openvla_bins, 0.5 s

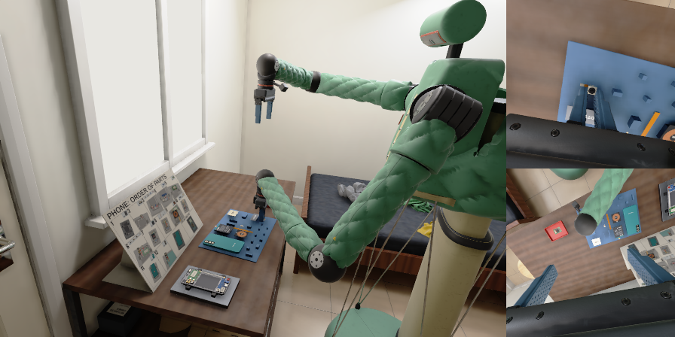R 44 -211 1158, -6 93 36, -41 31 -86, 110. L 42 240 1337, -6 93 36, -30 33 -89, 12. Camera 720, 6 -93 -36

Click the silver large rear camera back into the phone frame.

128 128 128 128 128 128 255 118 108 100 128 128 128 0
